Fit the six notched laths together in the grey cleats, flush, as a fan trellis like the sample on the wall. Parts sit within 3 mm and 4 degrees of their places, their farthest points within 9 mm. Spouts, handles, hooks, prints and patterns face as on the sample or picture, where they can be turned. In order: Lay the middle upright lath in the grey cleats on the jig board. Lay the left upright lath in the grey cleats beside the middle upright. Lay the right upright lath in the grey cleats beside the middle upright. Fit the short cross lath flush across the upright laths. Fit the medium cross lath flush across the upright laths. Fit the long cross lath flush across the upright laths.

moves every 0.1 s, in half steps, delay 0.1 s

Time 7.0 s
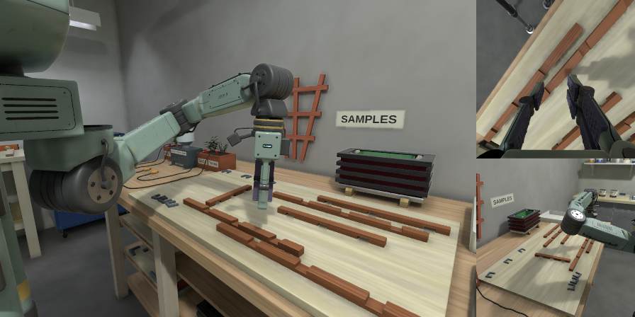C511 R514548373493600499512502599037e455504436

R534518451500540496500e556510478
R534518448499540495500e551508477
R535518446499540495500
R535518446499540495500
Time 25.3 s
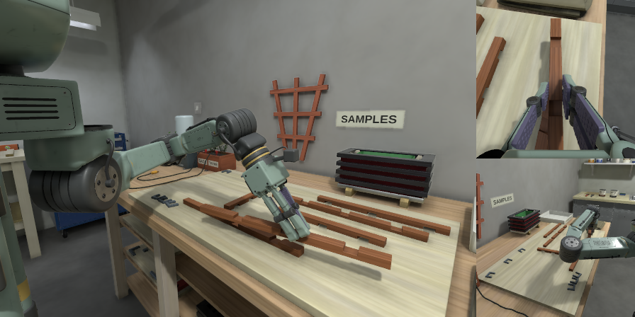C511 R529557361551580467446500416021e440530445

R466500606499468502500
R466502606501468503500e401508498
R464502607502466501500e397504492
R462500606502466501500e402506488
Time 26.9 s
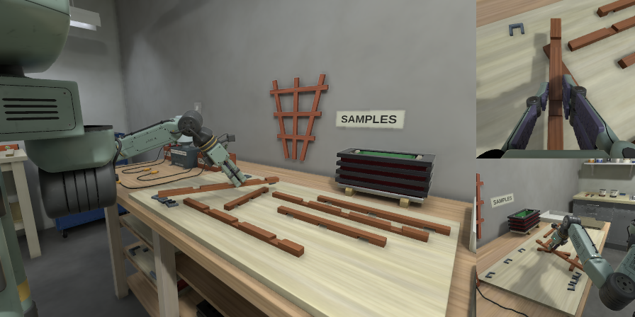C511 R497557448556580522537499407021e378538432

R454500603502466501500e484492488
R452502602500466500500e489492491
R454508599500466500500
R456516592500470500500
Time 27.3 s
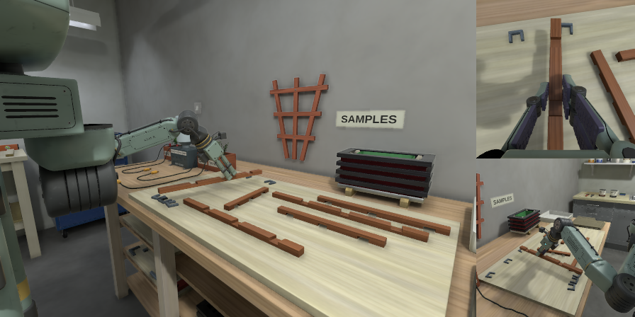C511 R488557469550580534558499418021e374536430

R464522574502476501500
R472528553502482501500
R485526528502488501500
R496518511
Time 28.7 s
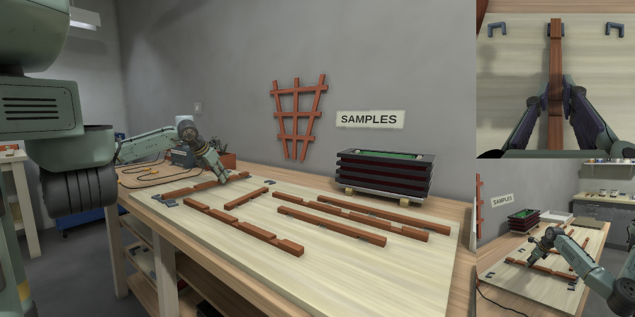C511 R481565484543580543571500429021e373541429

R500512500
R500512500
R500506500
R500502500
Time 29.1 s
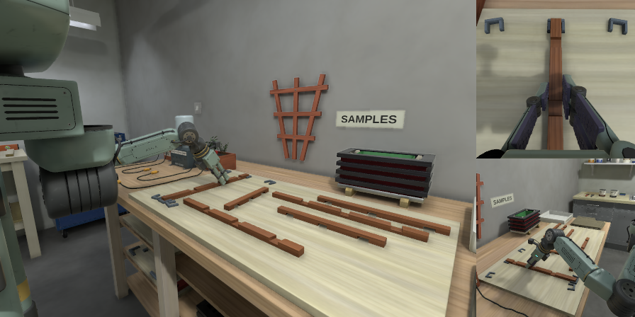C511 R481567484543580543571500430021e373542429

R500500500
hold
hold
R500500500500500500516
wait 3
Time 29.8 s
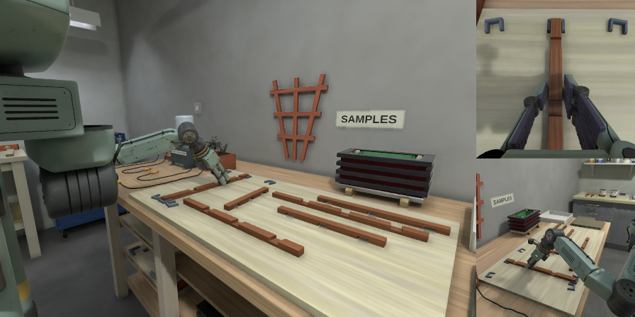C511 R481567484543580543571500430030e373542429

hold
hold
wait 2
R500480500e499480502
R502456497500502500500
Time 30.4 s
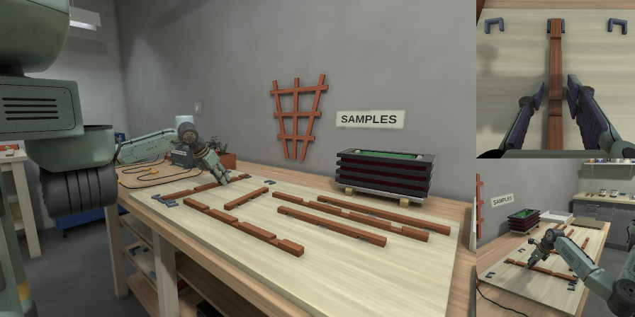C511 R481567484543580543571500429037e373542429

R508426475502516497500
R518418455505528496500
R513442463505522496500
R508478484501510498500
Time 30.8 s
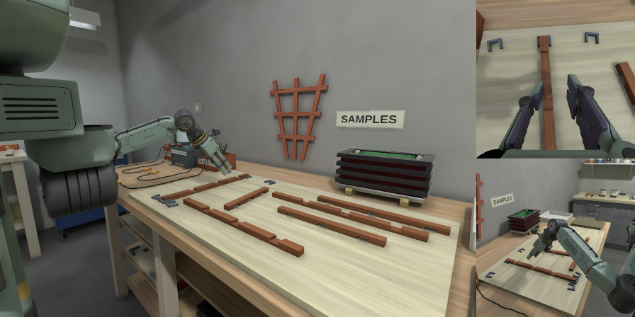C511 R483552478549578539562500421037e372536429

hold
hold
hold
R502500501501498498500
R508500507505498496500e495492497
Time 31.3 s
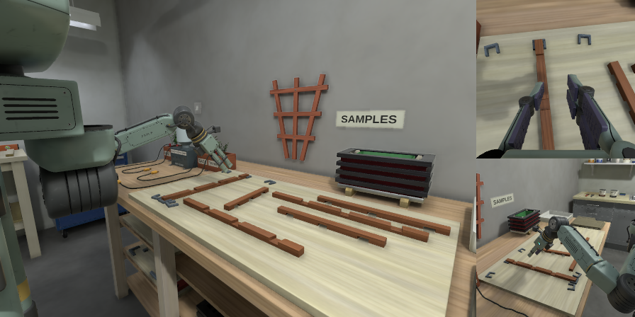C511 R483551477550578538560500420037e372536429

R516500512507496492500e498490499
R527498517510494487500e498484499
R539498517514492480500e498482499
R545496515517494475500e495480497
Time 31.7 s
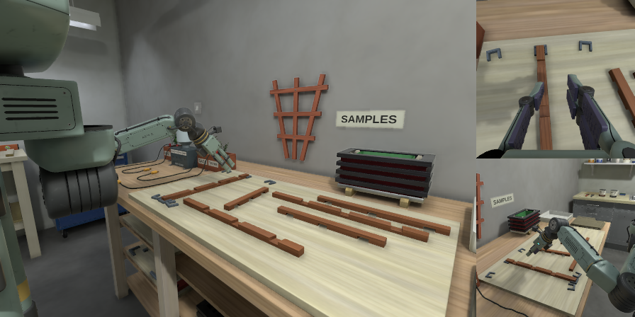C511 R487551479553574542562500422037e372534429

R551496508518498474500e493480496
R558492497519504469500e496472495
R563488484518510466500e496470495
R567468475520518463500e494464494
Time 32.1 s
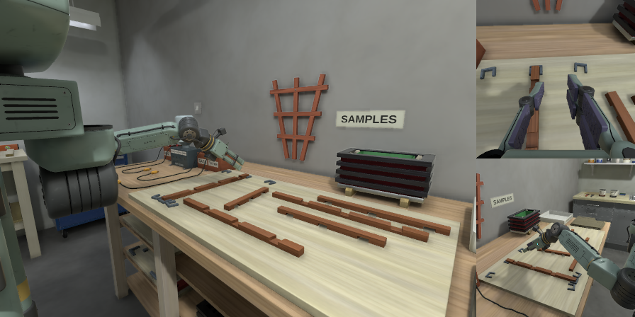C511 R497550481564557551564498423037e371529428

R572444462524526461500e500450496
R573434441524536463500e505444496
R570442416520546470500e509442496
R560464393514552480500e512442496
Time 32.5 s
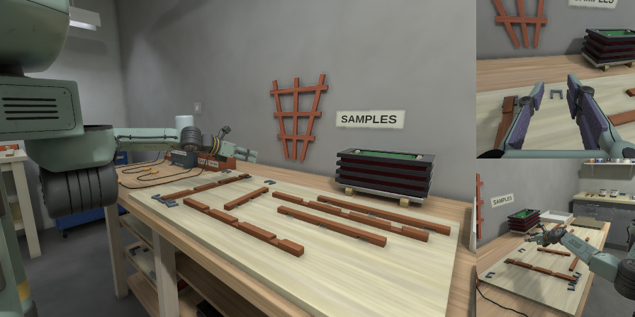C511 R511541474584530546549495413037e371519427

R543492379510558492500e513444494
R527516374505558503500
R509536377500556512500e514450492
R493548388496552519500e516456493
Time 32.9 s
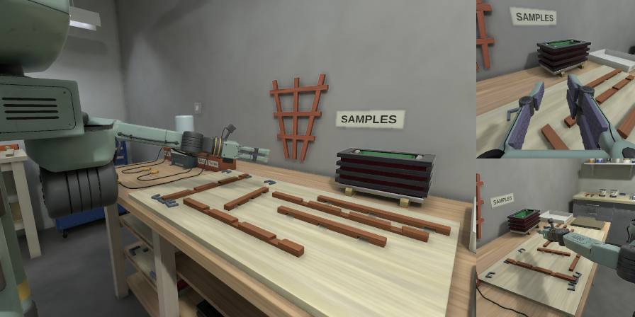C511 R521538450597521512513500401037e374508426

R478556405497544524500e511462493
R471554420496538526500e513466494
R471546443495528523500e510472495
R477534460498520520500e509478496
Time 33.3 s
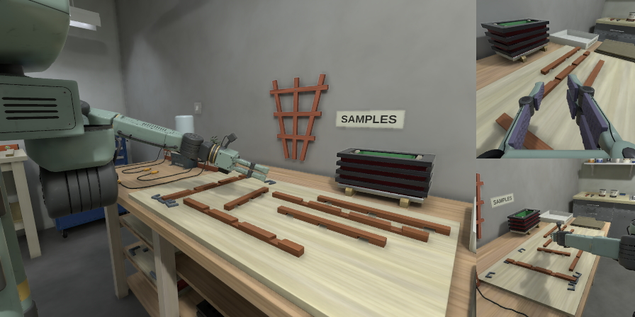C511 R517548430592535482482497402037e376500425

R485520479500510512500e507486497
R494508491500504504500
hold
hold
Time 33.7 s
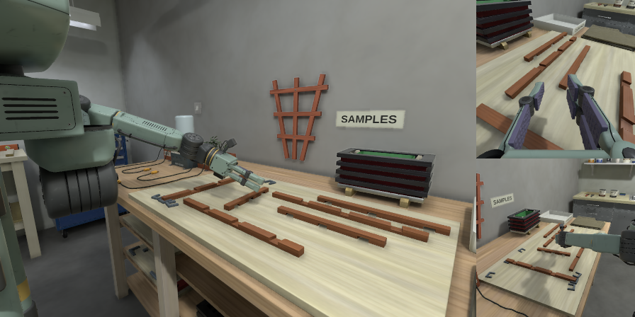C511 R514553425586543473473494404037e377497424

hold
Re495516504
Re489536507
Re485548510
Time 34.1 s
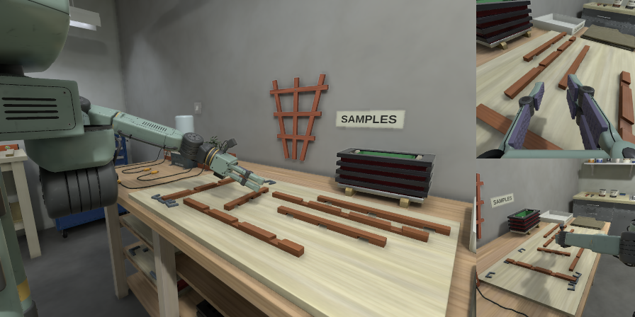C511 R514553425586543473473494404037e377498424

Re485552510
Re488550509
Re488556509
Re492560509
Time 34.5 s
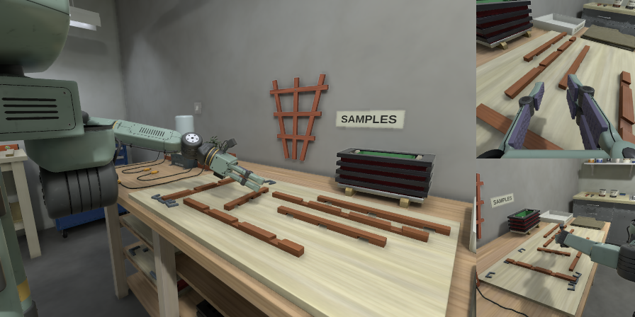C511 R514553425586543473473494404037e374508426

Re490566508
Re493574508
Re494576506
R498500496501502503500e501560505
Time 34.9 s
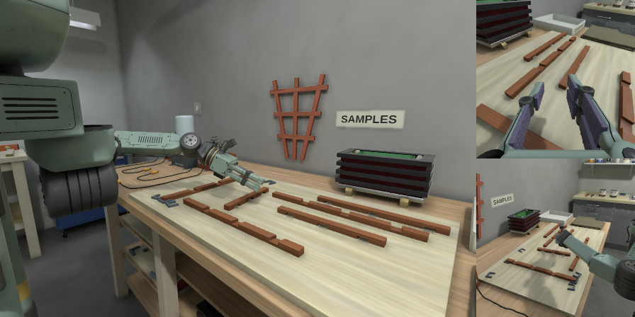C511 R514553425586543473473494404037e372522428

R491498488503508507500
R481496477505514510500
R472498465507518516500
R468500457509522520500
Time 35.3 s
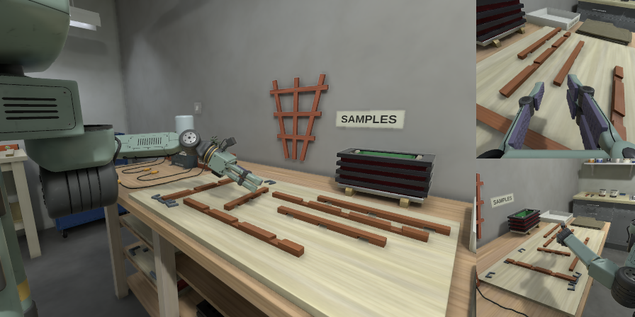C511 R511553422582548469467494406037e371529428

R462502451513526522500
R460502450514528523500
R458502449516530524500
R459502447517530522500
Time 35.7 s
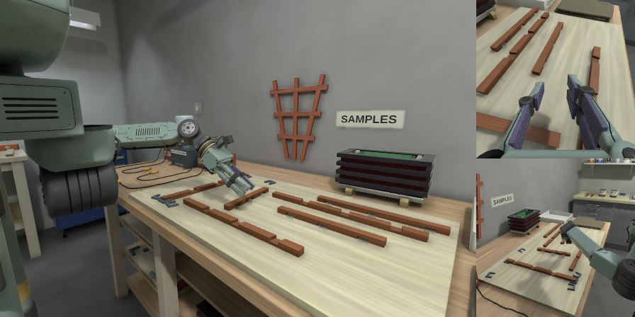C511 R503553412567563461452497412037e372521428

R459504447518530520500
R461508453516526519500
R467512461514522515500
R475514471512518512500
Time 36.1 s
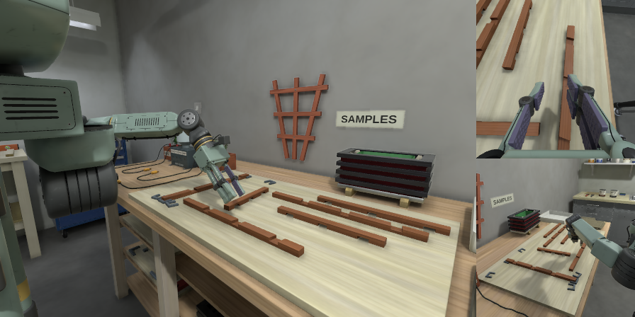C511 R495554402549576458436499423037e374513428

R484512481508512507500
R491510488504508505500
hold
hold
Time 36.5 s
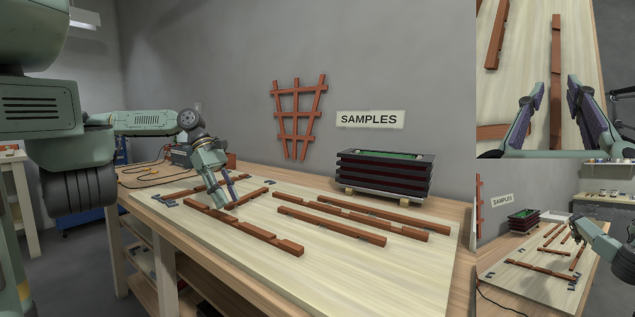C511 R492556398542580458430500428037e375510428

R500500500
hold
R500510500
R499526502
R499540502e497508501
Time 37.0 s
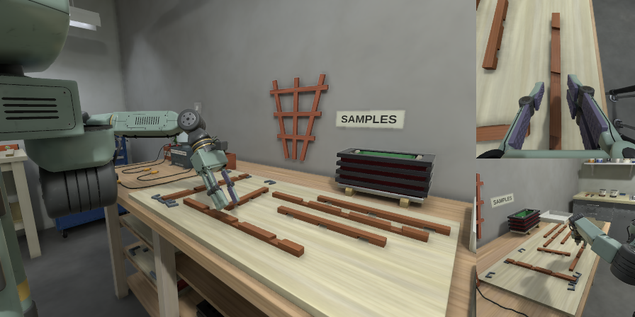C511 R492558398542580458430500428037e376511428

R500544500
R500538500
R500524500
R499512502
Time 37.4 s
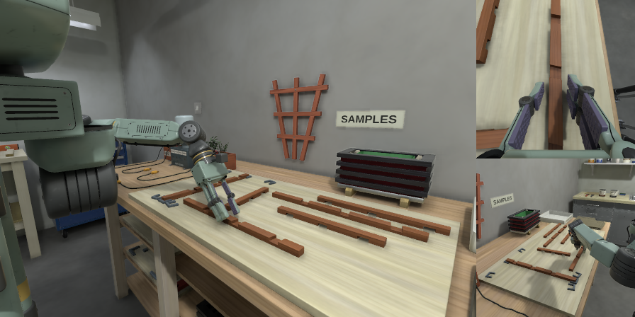C511 R492566398542580458430500429037e376513429

R500504500
hold
hold
R500500500500500500463
hold
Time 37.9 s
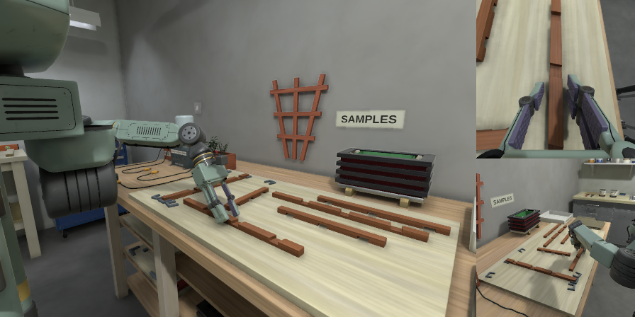C511 R492567398542580458430500429037e376513429

hold
hold
hold
hold
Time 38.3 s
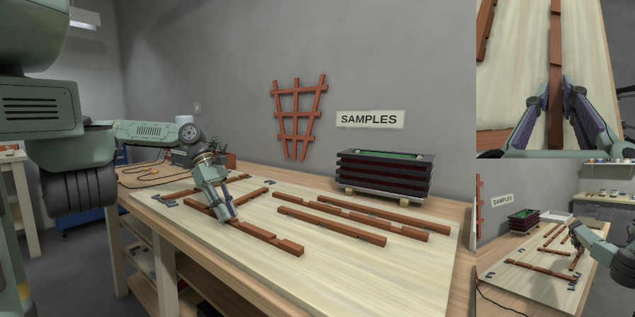C511 R492567398542580458430500429021e376513429

hold
hold
hold
hold
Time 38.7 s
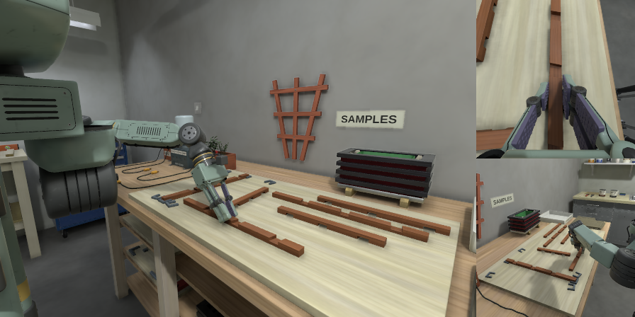C511 R492567398542580458430500429021e376513429

R500482500
R499466502
R496456511500494500500
R491458523500486500500
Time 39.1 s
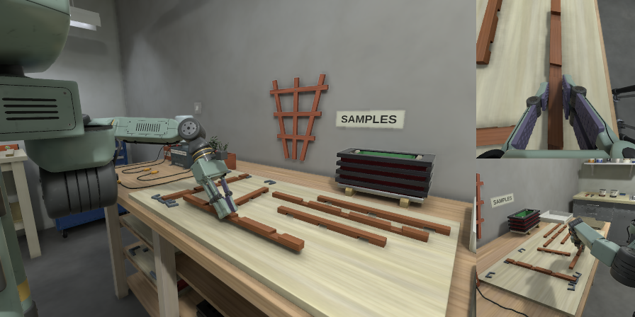C511 R492562399543580459430500428021e375512429

R483466539500478500500
R479478550500472500500
R475490560500466500500
R473498568500462500500
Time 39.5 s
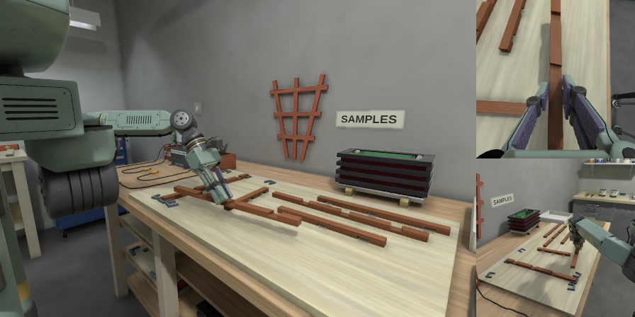C511 R488556407549580466443500418021e369509423

R471500571500460500500
R472500570500460500500e464482455
R471500571500460500500e470474454
R472500570500462500500
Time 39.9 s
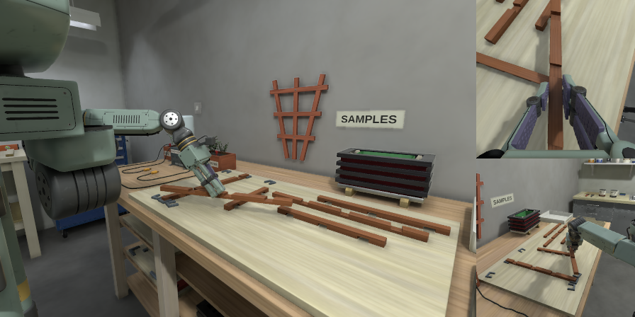C511 R482556422556580481469499405021e361507414

R472500570502462501500
R470500569502460501500
R469498570500460500500e485482470
R469500570500460500500e485498479
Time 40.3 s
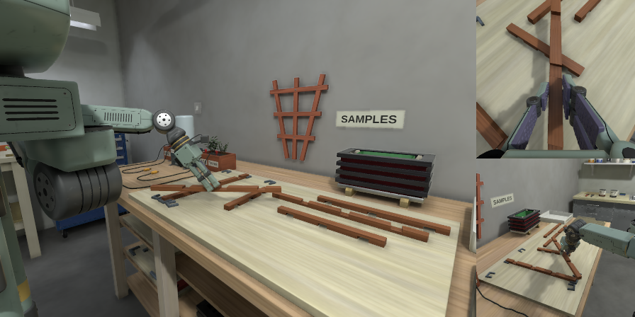C511 R477556436559581497496500400021e356502406

R471500571500460500500e490496485
R472500570502460501500e493498489
R470498569502460501500e495500492
R470500569500460500500e495506497
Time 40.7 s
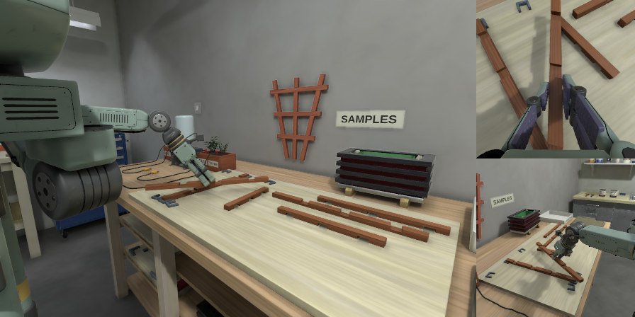C511 R471556450557581514524500403021e354501403

R469500570501460498500e498504499
R471500567500462500500e500508504
R470500569502460501500e502508508
R469500570502460501500e508496510
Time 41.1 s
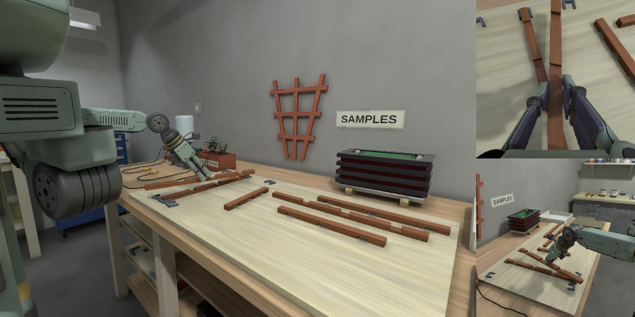C511 R464556465552581529550499414021e354502403

R469498570500460500500e508502514
R470500569500460500500e510504518
R471506567500462500500e512500519
R474516559502466501500
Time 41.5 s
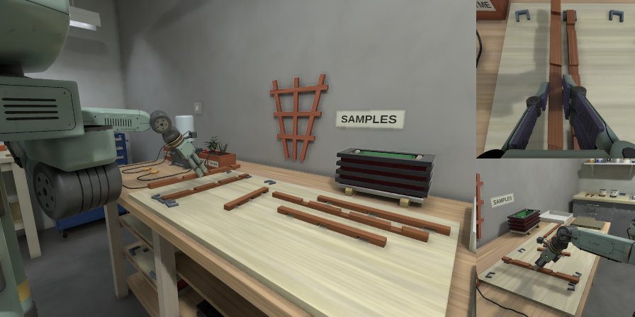C511 R458557479541581542573499431021e355504406

R478524548502472501500
R484528535502478501500
R490524520500488500500
R496518507500496500500
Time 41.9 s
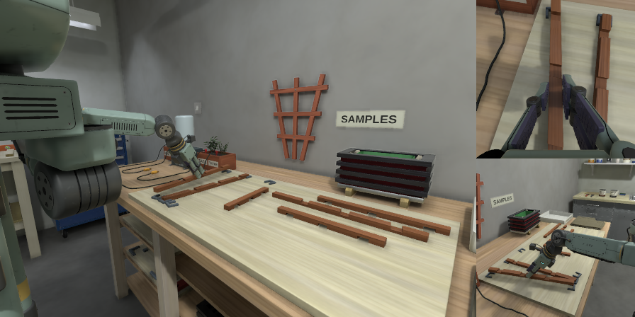C511 R454562488532581550584500446021e358502409

hold
hold
R500500500500500500500
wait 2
R501502498
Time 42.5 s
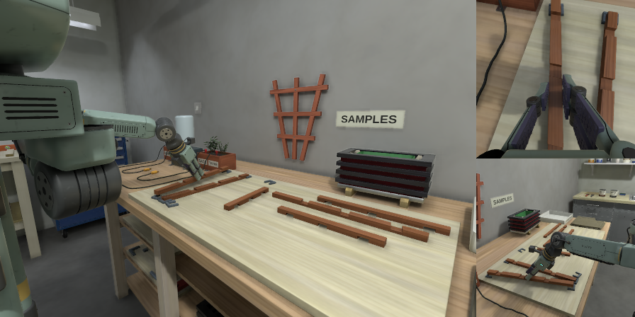C511 R454563489532580550585500447021e359503410

R503506499
R502510501
R500510500
R500510500
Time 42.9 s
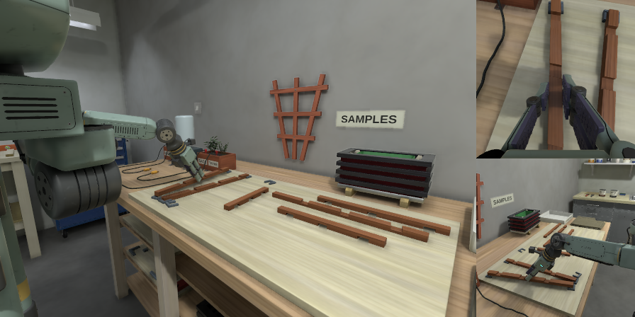C511 R454565489532581550585500447021e359504410

R501510498
R500512500
R500512500
hold
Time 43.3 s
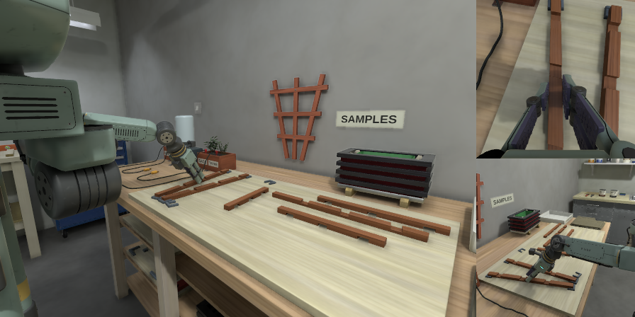C511 R454567489532580550585500447021e359505411

R498500499
hold
hold
R500500500498500499516
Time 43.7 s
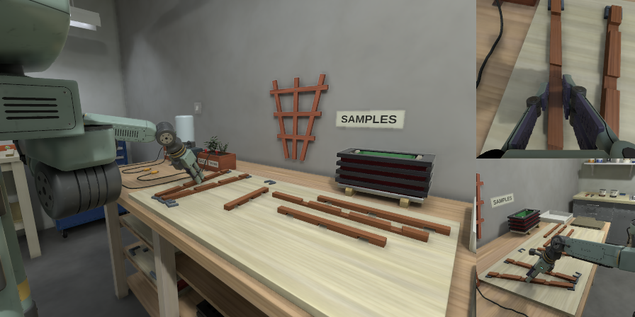C511 R454567489532580550585500447021e358505411

hold
hold
hold
hold
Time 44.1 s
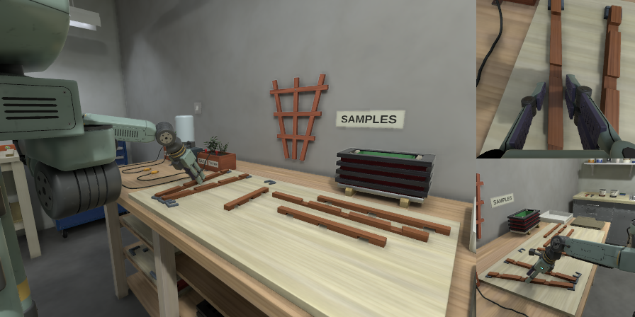C511 R454567489533580550585499447036e358505411

hold
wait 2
R500480500
R502458497
R515442490502506501500
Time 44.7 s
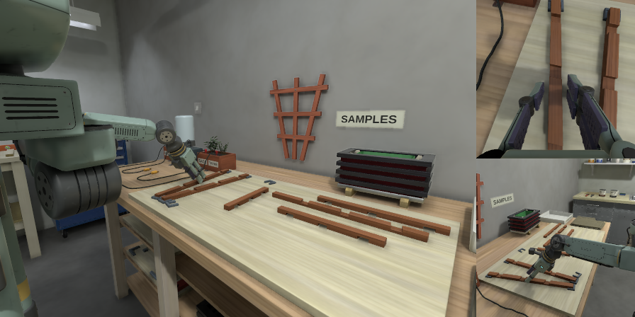C511 R454565489532581550585499447037e358505410

R531444479500514500500e505498503
R550458467500522500500e504524516
R565474458500530500500e511528525
R580488448500536500500
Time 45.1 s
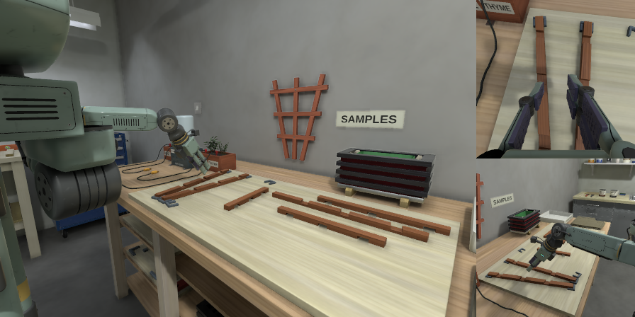C511 R462554484538580546578499437037e359504411

R588498443500540500500
R596500439501542498500
R594500437501542498500
R591500438501542498500
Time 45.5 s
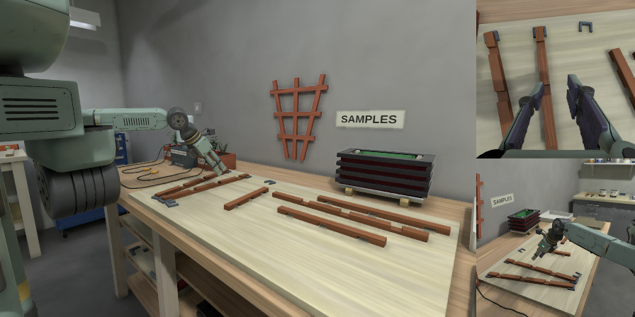C511 R480553472549580534557500418037e364507418

R592500436500542500500
R591500438500542500500
R594500437499542497500
R593500439499542497500
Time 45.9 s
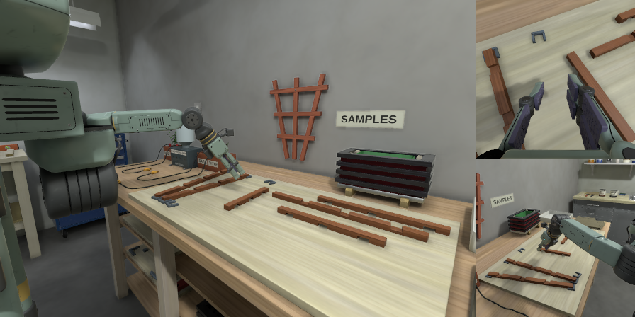C511 R498553459557580518531500405037e374510427

R591500438501542498500
R589500437501542498500
R589500437499540497500
R591500438498540499500
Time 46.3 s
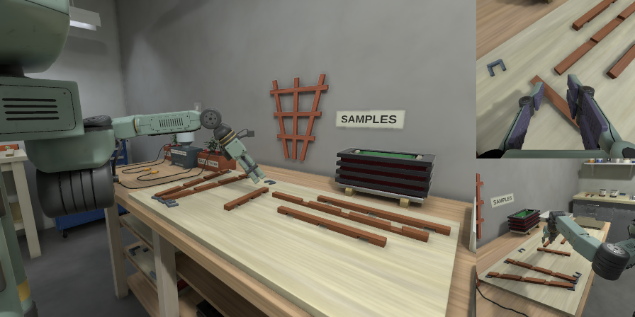C511 R517553446561579501501500400037e388514436

R590500440500540500500
R588500439501542498500
R589500437501542498500
R588500439499540497500
